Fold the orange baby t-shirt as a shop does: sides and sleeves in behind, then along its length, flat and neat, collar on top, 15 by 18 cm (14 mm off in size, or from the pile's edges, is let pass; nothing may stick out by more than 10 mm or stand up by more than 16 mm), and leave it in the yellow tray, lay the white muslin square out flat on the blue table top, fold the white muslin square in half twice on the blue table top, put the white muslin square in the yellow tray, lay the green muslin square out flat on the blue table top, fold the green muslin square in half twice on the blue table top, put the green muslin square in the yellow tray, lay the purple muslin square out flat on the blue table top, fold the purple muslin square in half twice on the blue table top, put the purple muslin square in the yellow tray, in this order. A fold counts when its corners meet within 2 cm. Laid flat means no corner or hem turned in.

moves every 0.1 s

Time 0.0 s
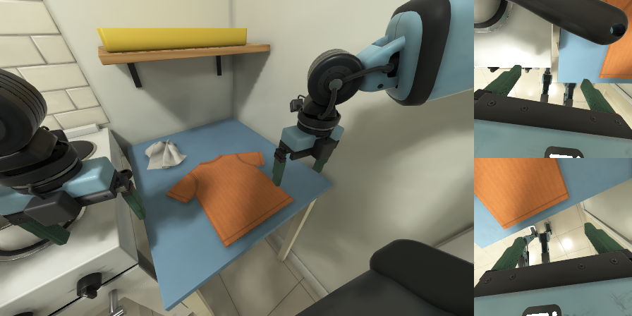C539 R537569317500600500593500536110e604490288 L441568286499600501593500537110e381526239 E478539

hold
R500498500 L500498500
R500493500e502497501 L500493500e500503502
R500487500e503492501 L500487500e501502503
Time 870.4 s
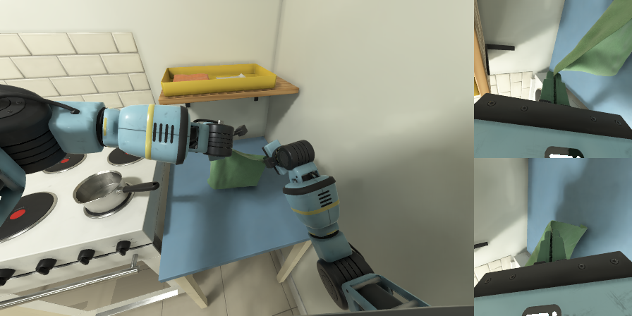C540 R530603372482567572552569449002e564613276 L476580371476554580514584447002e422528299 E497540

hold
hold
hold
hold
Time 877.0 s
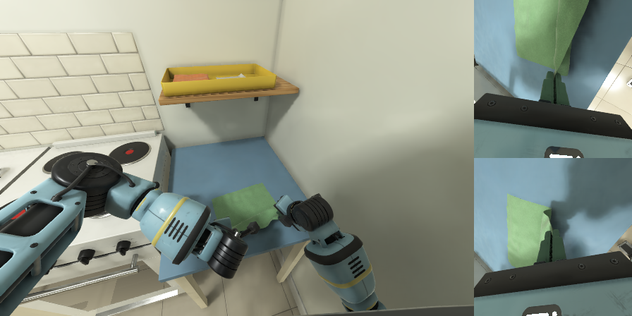C540 R542638333487585551569545443002e580627243 L488637315488580558520560422002e429559301 E497540

R504510488499499498500 L503512487
R503509489499499498500 L503511487499500499500
R502508490499499499500 L503510489499500499500
R502506491499498499500 L503508491499501499500
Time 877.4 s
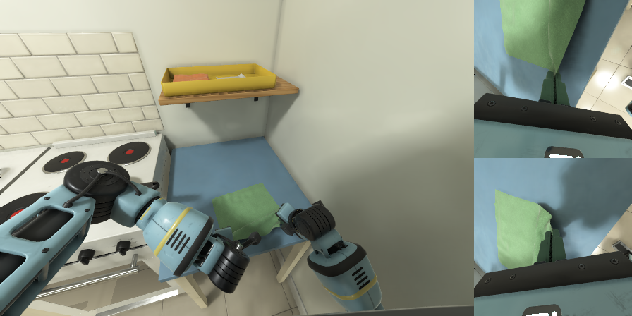C540 R543642328488586550571542444002e582627238 L489641310489581557520558421002e430564300 E497540

R502505493 L502507492
R501503496 L501504495499500500500e504501500
hold
hold
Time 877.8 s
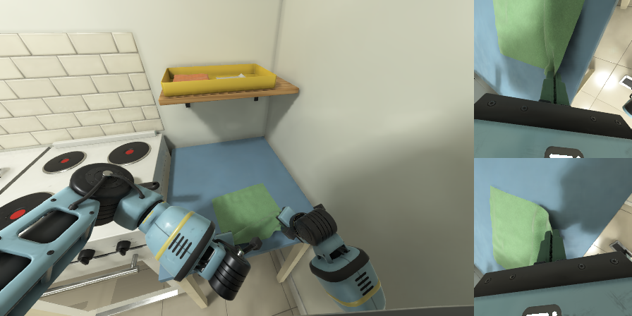C540 R543644326488586549572542444002e583627236 L490644307489582557520557421002e432565300 E497540

hold
hold
R501501498 L500501498
R502501497 L501502495
R502502495500499499500 L502502493
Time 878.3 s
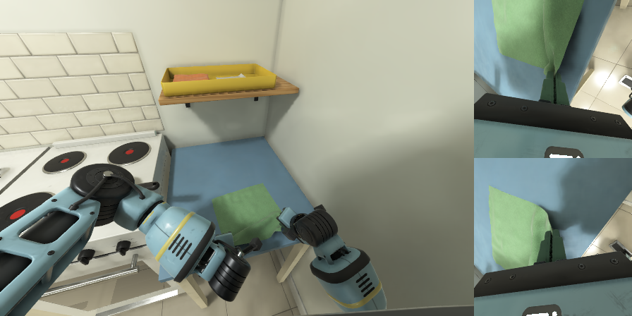C540 R544644325488587549572541444002e583627235 L490644306489582556520557420002e432565300 E497540

R502502494 L502502492
R503503494500499500500 L502503491
R503503494 L503503491
R503503493 L503503491
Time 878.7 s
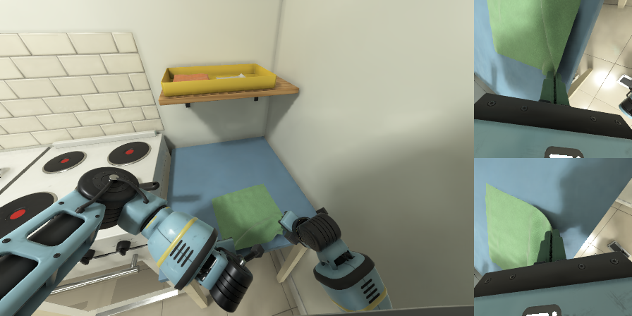C540 R545645322488587549573541445002e585627233 L491645303489582556520557420002e434567300 E497540

R503503494e507499495 L502503491
R503503495 L501503493
R502502496 L502502495
L501501497
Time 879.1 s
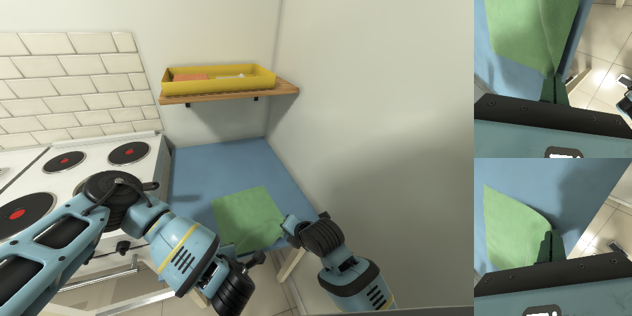C540 R546646320487586549573541445002e587627230 L492646300489582556520557420002e435569299 E497540

hold
hold
hold
hold
Re493502498
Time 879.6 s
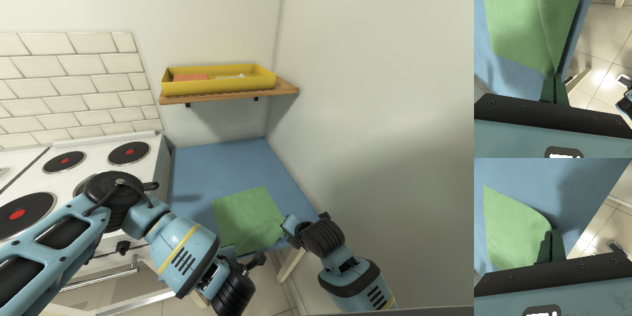C540 R546646320488587549573541445002e587627230 L492646299489582556520557420002e435569299 E497540

Re483505494
Re475506491
Re473506491
Re478504493
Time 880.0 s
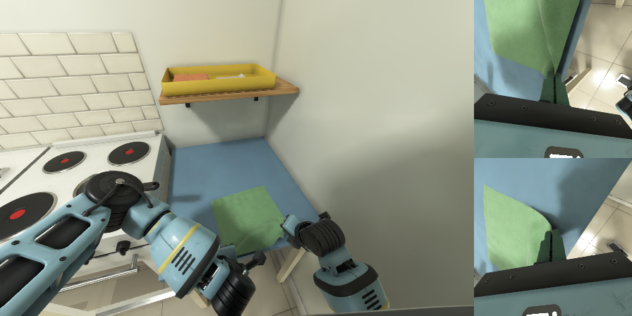C540 R546646320487586549573541445002e578629227 L492646299489582556520557421002e436569299 E497540

hold
R500500500
hold
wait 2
R500501500
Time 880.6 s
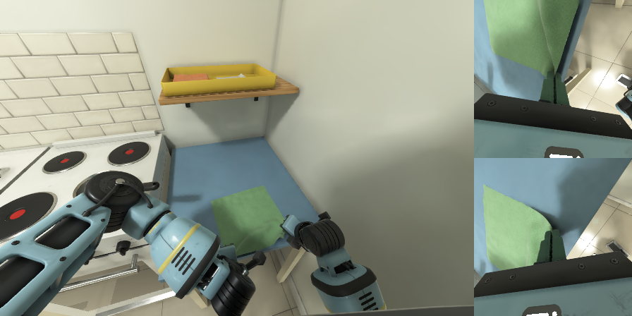C540 R546646320488586549573541445002e576629226 L492646299489582556520557420002e435569299 E497540

R500502500
R500503500
R500502500500500500510
R500501499500500500506
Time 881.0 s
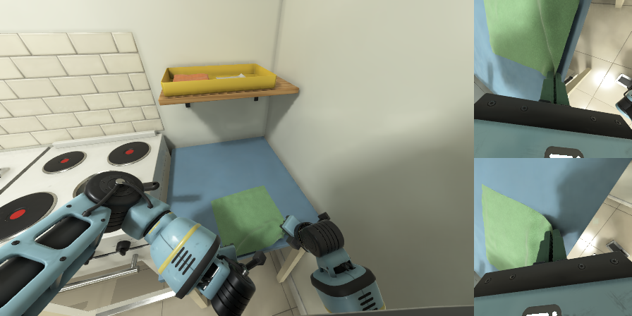C540 R546647320487586549573541445009e576629226 L492646299489582556520557420002e435570299 E497540

R502500499500500499507
R503499499
R505499498500500500517
R505499498
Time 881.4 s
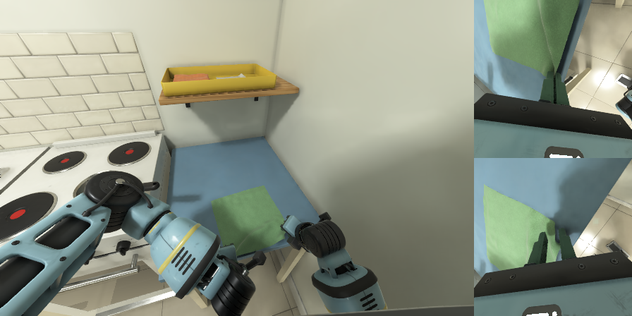C540 R546646320488586549573541446022e576629225 L492646299489582556520557420002e436569299 E497540

R506500498
R505498498
R503496499
R501493500
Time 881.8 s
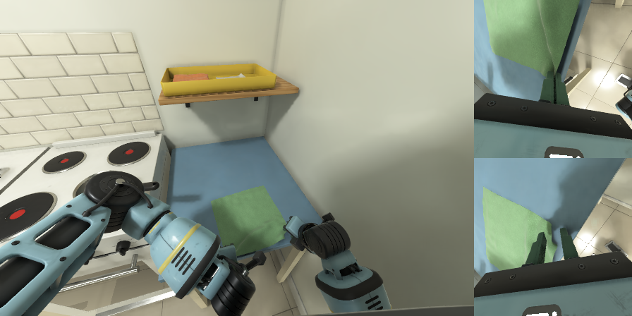C540 R548646319488586549573541446027e577629225 L492646299489582556520557420002e435569299 E497540

R501492500
R501491500
R500490500
R500489500
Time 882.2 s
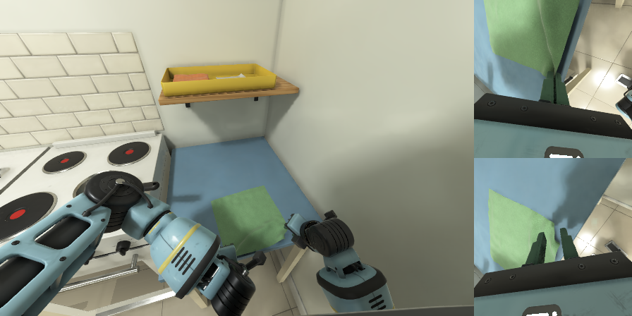C540 R549641319488586549573541446027e577629227 L492646299489582556520557420002e435569299 E497540

R500490500
R500494500
hold
hold
hold
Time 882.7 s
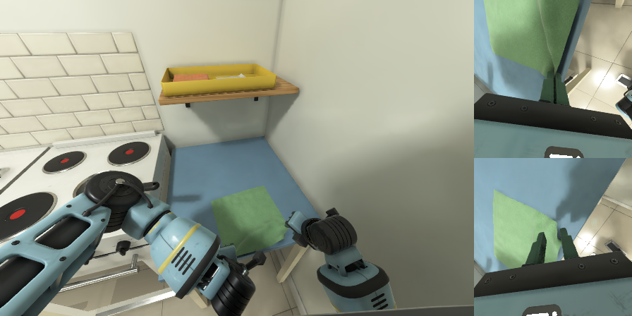C540 R549639319488586549573541446027e577629228 L492646299489582556520557420002e435569299 E497540

R499500499501503501507
R498500497503506502516
R497499495504508504500
R496500494505509505527
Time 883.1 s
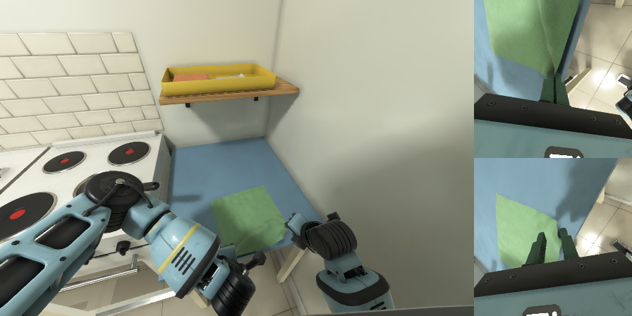C540 R548639318489584553567545442027e575630224 L492646299489582556520557420002e435569299 E497540

R495500494505510506500
R494500493505510507536
R494500493505510509500
R493501493504510510514
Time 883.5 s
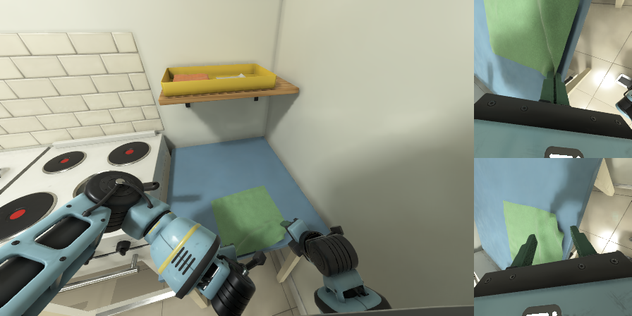C540 R546638315488579560553557437063e569630214 L492646299489582556520557420002e436569299 E497540

R493502493503509511500
R493503493502508511503
R492507493501508513500
R491512493500507514500
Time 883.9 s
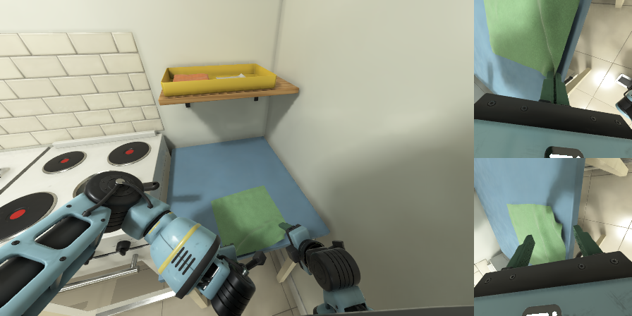C540 R543639312484575564536565433072e562628205 L492646299489582556520557420002e435569299 E497540

R492520493500505514500
R494526495500503513500
R496526497501501509500
R499522500503501504503
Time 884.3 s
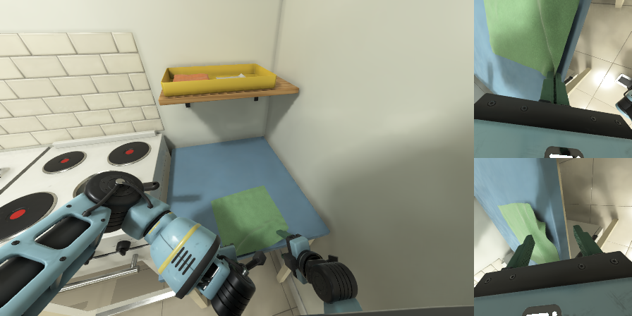C540 R540650310473570566518571432072e561626198 L492646299489582556520557420002e435569299 E497540

R499518502504500501500
R499514502503500501500
R500508501502500500500
R500503501
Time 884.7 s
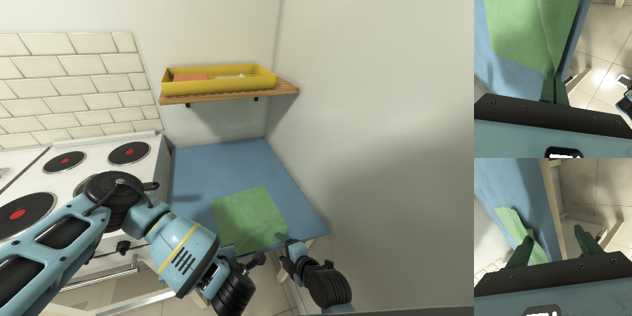C540 R539655311472567569516574435076e562625196 L492646299489582556520557420002e436569299 E497540

hold
hold
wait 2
R500500499500500500493
R500499498501500501486
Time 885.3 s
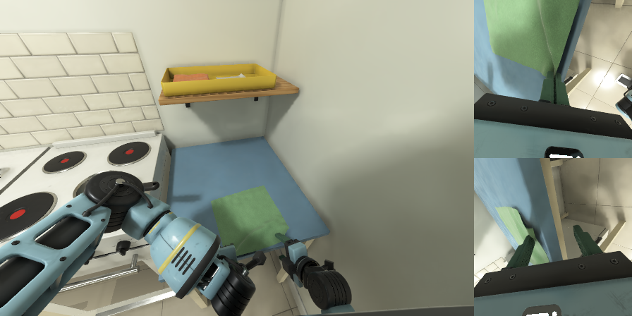C540 R539655311472566570516575436072e562625196 L492646299489582556520557420002e435570299 E497540

R500499497501500501500
R501501496501500500491
R501500496501499500500
R501501495501499500489
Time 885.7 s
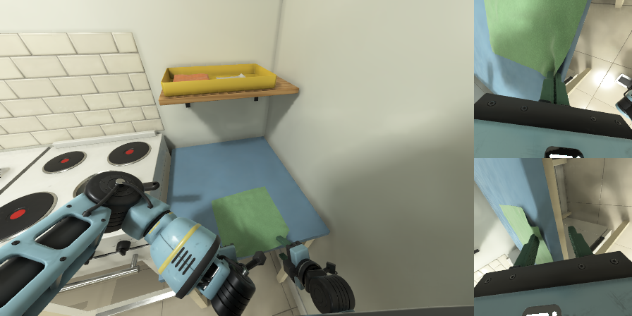C540 R540653310471562573516578440049e563624193 L492646299489582556520557420002e436570299 E497540

R502500496501500501500
R502501495501500501490
R501500495501500500500
R501501494500500500491
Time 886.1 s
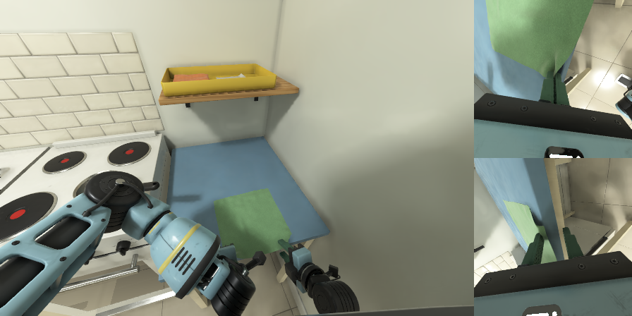C540 R540652309470559575515580442036e565623191 L492646299489582556520557420002e436570299 E497540

R501500495501500500500
R502501495501500500493
R501500496
R501501497500500500500
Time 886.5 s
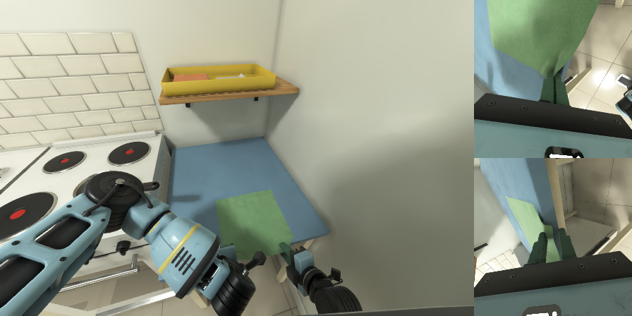C540 R540651307470557577514582445023e566622188 L492646299489582556520557420002e436570299 E497540

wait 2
R500501499
hold
R500501499499500500493
R500500501
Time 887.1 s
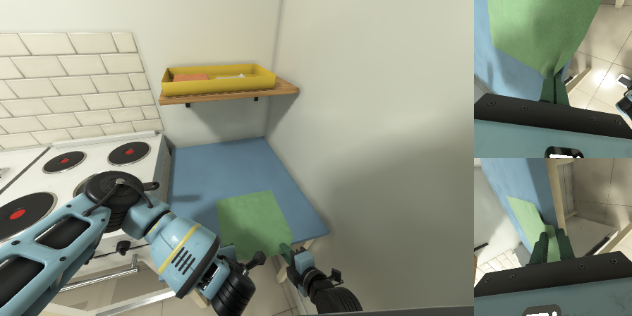C540 R540650307470556577514582445016e566622187 L492646300489582556520557421002e435569299 E497540

R500500501499500500490
R499498503
R499497503500500500497
R499496503e503502503
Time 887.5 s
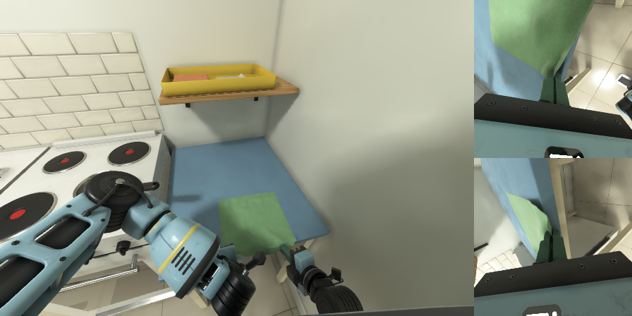C540 R540650307470557577514582445004e565622188 L492646299489582556520557421002e436569299 E497540

R499497502
R500497502
R500496502
hold
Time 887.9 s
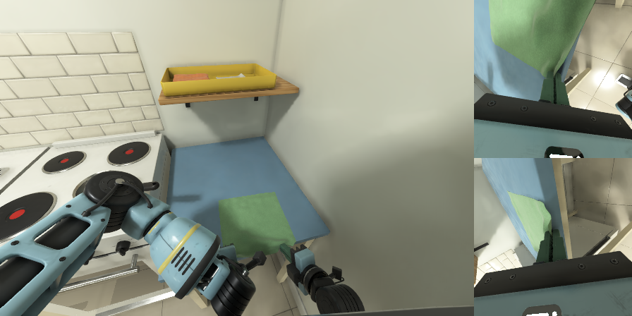C540 R540648307470557577514582445003e566622188 L492646299489582556520557421002e435569299 E497540

hold
hold
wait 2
Re504500501
Re512500502
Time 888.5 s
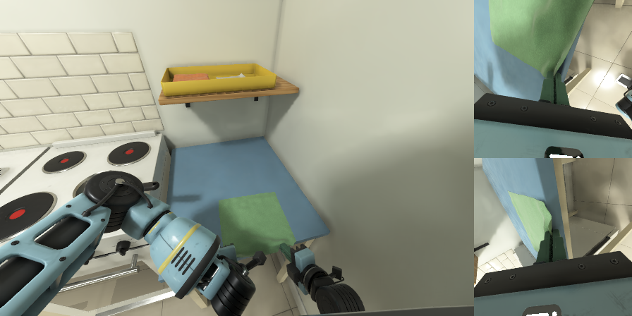C540 R540648307470557577514582445003e567622189 L492646299489582556520557421002e436569299 E497540

Re518500504
R500499501e517500504
R499496501500501500500e507500503
R499493502e497501501
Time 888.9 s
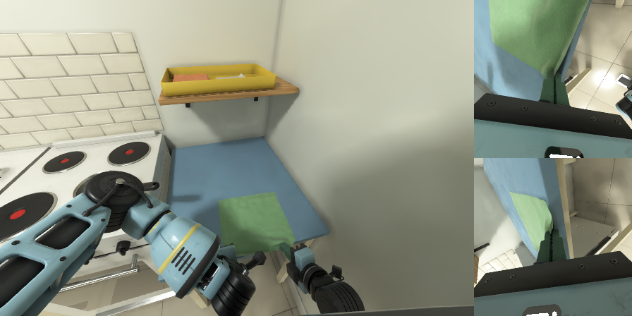C540 R540647308471557577514582445002e572622190 L492646300489582556520557421002e435569299 E497540

R498490501500502499495e490501500
R498488501500503498500
R498486502501503498500
R498486502501503498500
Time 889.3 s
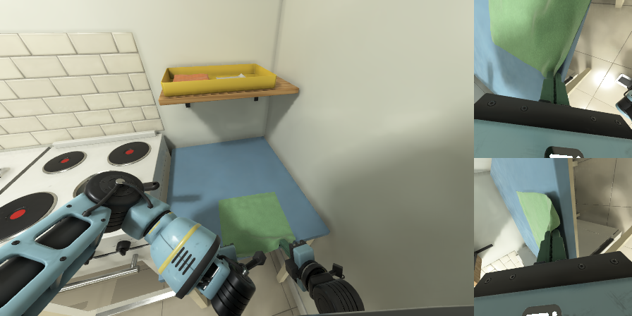C540 R539642308475557578514582445002e567623190 L492646300489582556520557420002e436569299 E497540

R498486502500503498500
R498487502500502498500
R499489502500502498500
R500491501
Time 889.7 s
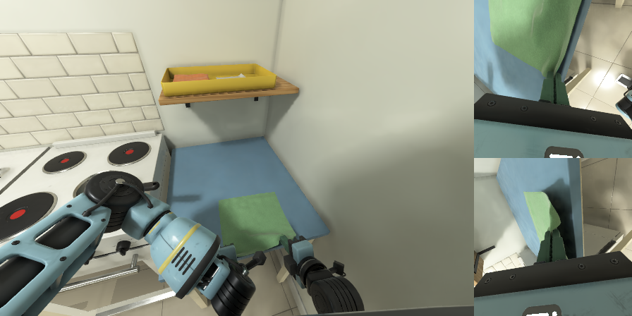C540 R539637309479558579514582444002e562623191 L492646299489582556520557420002e436570299 E497540

hold
hold
hold
hold
R499500502
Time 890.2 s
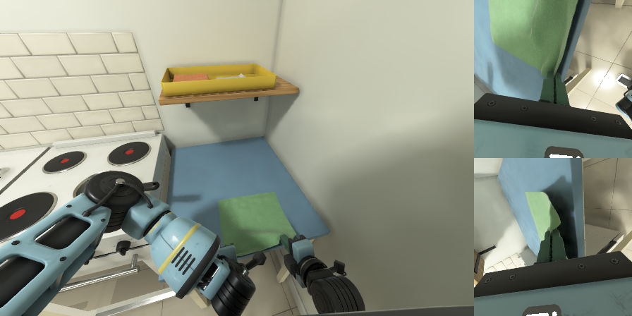C540 R539636309480558579514582444002e561623191 L492646299489582556520557420002e436570299 E497540

R499500503
R499500504
R499500504500500500510
R499501505500500500506
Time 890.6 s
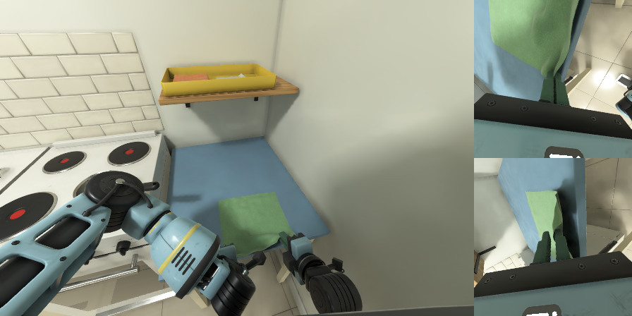C540 R538636311480558579514582444009e560624193 L492646300489582556520557420002e435570299 E497540

R498503505
R498504505500500500504
R498504505
R499503505
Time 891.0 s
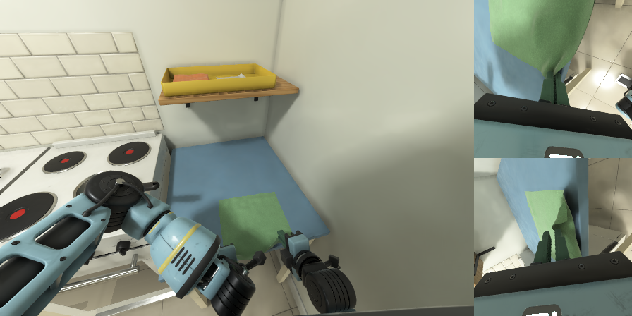C540 R538637313480558579514582444009e560625195 L492646299489582556520557420002e435570299 E497540

R499503505
R499503504
R499502503
R500501502
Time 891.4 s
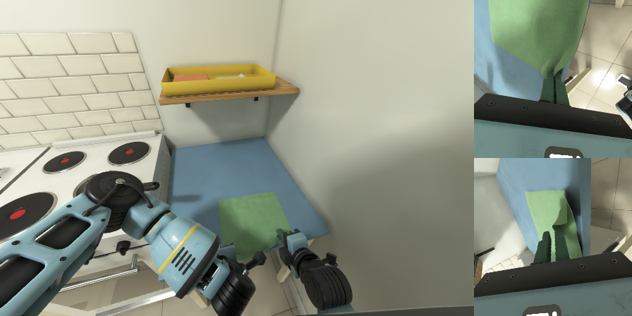C540 R537638315480558579514582444009e559625197 L492646299489582556520557420002e435570299 E497540

hold
hold
hold
hold
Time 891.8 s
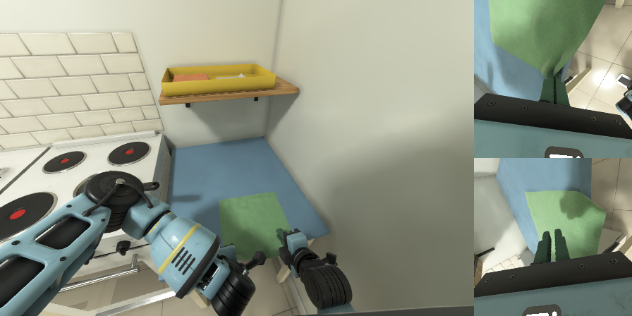C540 R537638315480558579514582444009e559626197 L492646299489582556520557420002e435570299 E497540

hold
hold
hold
hold
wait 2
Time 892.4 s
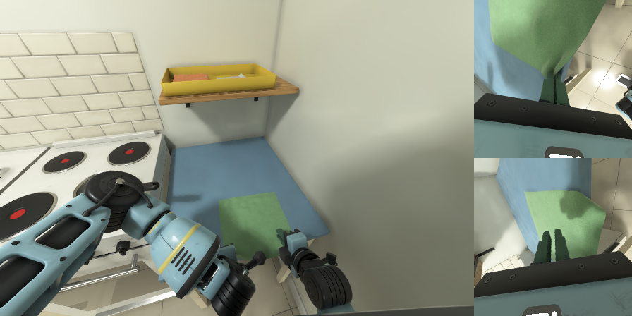C540 R537638315480558579514582444009e559626197 L492646299489582556520557420002e435570299 E497540

R506500500501500500500
R512500501502500500503
R518500501502501500500
R521501501503501501503
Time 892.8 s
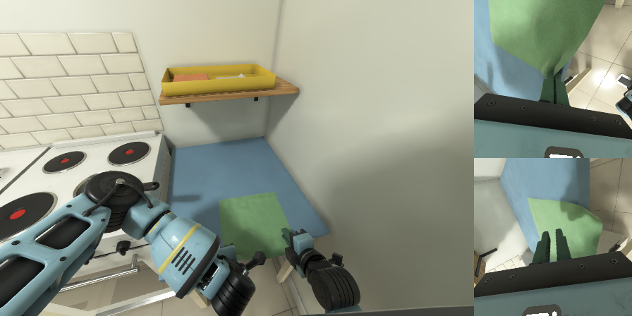C540 R543638315480556581514583446015e563625196 L492646299489582556520557420002e435570299 E497540

R524502501503500501500
R527503501504500501504
R528504501504500501500e531495494
R527506500504500501503e531493494
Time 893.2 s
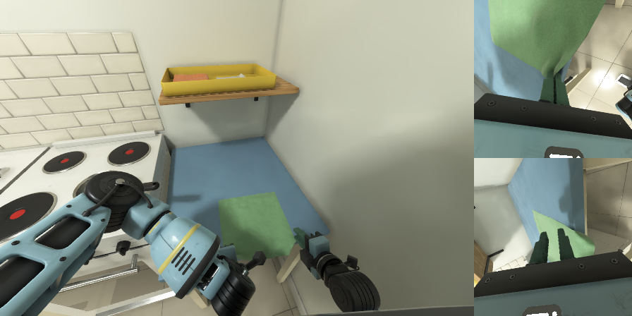C540 R553640315479551583513586450019e574624194 L492646299489582556520557420002e435569299 E497540

R524506500504500501500
R521507500504500501500
R518507500503500501500
R514505500502500500500
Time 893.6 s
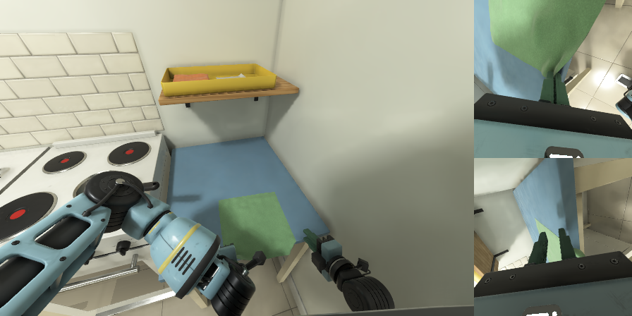C540 R562643316478546586511589455022e584621192 L492646299489582556520557420002e435569299 E497540

R508503500
R502502500501500500503
hold
hold
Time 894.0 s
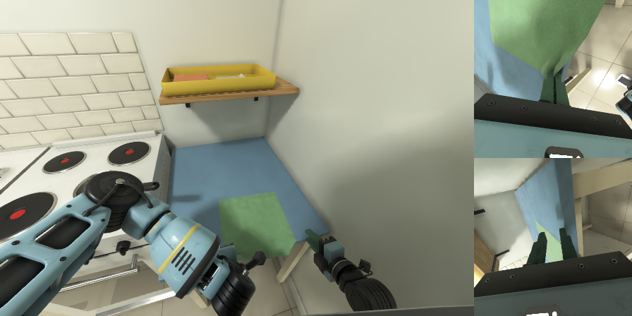C540 R564643316478545586511589456025e586620191 L492646299489582556520557420002e435570299 E497540

hold
hold
R500499496502500501500
R500499493504500501503
R500501490506500501500
